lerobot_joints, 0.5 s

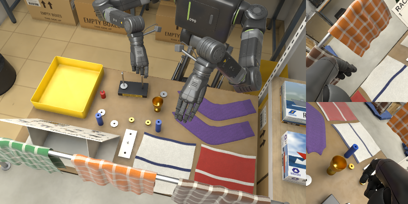R joints 68 51 -56 125 69 -77 26, 414 -126 175, -1 0 -100, 74 67 -1, 31, tips 16 16 107, 16 79 107, 7 44 74, -10 40 66, -21 39 59. L joints 82 18 -34 84 37 -111 32, 584 155 342, 0 0 -100, -100 0 0, 96, tips 15 12 123, 21 -106 124, 4 -106 125, -13 -107 122, -28 -104 102. Torso joints 291. Base. Camera 1099 304 1173, -47 -26 -84, -50 87 1
{"right_j1.pos": 67.6, "right_j2.pos": 50.5, "right_j3.pos": -56.1, "right_j4.pos": 125.4, "right_j5.pos": 68.9, "right_j6.pos": -77.3, "right_j7.pos": 26.0, "right_grip.pos": 32, "right_thumb_x.pos": 15.6, "right_thumb_y.pos": 15.6, "right_thumb_z.pos": 107.0, "right_index_x.pos": 16.1, "right_index_y.pos": 78.7, "right_index_z.pos": 107.2, "right_middle_x.pos": 6.5, "right_middle_y.pos": 43.7, "right_middle_z.pos": 74.0, "right_ring_x.pos": -9.5, "right_ring_y.pos": 40.2, "right_ring_z.pos": 65.8, "right_little_x.pos": -21.2, "right_little_y.pos": 39.3, "right_little_z.pos": 59.4, "left_j1.pos": 82.1, "left_j2.pos": 17.7, "left_j3.pos": -33.6, "left_j4.pos": 84.0, "left_j5.pos": 36.9, "left_j6.pos": -111.5, "left_j7.pos": 31.8, "left_grip.pos": 100, "left_thumb_x.pos": 15.1, "left_thumb_y.pos": 12.0, "left_thumb_z.pos": 123.1, "left_index_x.pos": 21.1, "left_index_y.pos": -105.7, "left_index_z.pos": 124.2, "left_middle_x.pos": 4.0, "left_middle_y.pos": -106.2, "left_middle_z.pos": 125.3, "left_ring_x.pos": -12.5, "left_ring_y.pos": -106.9, "left_ring_z.pos": 121.5, "left_little_x.pos": -28.1, "left_little_y.pos": -104.4, "left_little_z.pos": 102.2, "t1.pos": 291.4, "forward.pos": 0.0, "left.pos": 0.0, "turn_left.pos": 0.0}

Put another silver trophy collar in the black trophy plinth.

{"right_j1.pos": 70.0, "right_j2.pos": 38.9, "right_j3.pos": -61.2, "right_j4.pos": 131.4, "right_j5.pos": 53.0, "right_j6.pos": -93.2, "right_j7.pos": 56.9, "right_grip.pos": 32, "right_thumb_x.pos": 16.0, "right_thumb_y.pos": 15.1, "right_thumb_z.pos": 107.2, "right_index_x.pos": 16.1, "right_index_y.pos": 78.7, "right_index_z.pos": 107.6, "right_middle_x.pos": 6.5, "right_middle_y.pos": 43.7, "right_middle_z.pos": 73.5, "right_ring_x.pos": -9.6, "right_ring_y.pos": 40.5, "right_ring_z.pos": 65.2, "right_little_x.pos": -21.1, "right_little_y.pos": 39.3, "right_little_z.pos": 59.5, "left_j1.pos": 82.0, "left_j2.pos": 17.7, "left_j3.pos": -33.6, "left_j4.pos": 84.0, "left_j5.pos": 37.0, "left_j6.pos": -111.5, "left_j7.pos": 31.8, "left_grip.pos": 100, "left_thumb_x.pos": 15.1, "left_thumb_y.pos": 12.0, "left_thumb_z.pos": 123.1, "left_index_x.pos": 21.1, "left_index_y.pos": -105.7, "left_index_z.pos": 124.2, "left_middle_x.pos": 4.0, "left_middle_y.pos": -106.2, "left_middle_z.pos": 125.3, "left_ring_x.pos": -12.5, "left_ring_y.pos": -106.9, "left_ring_z.pos": 121.5, "left_little_x.pos": -28.1, "left_little_y.pos": -104.4, "left_little_z.pos": 102.2, "t1.pos": 291.4, "forward.pos": 0.0, "left.pos": 0.0, "turn_left.pos": 0.0}
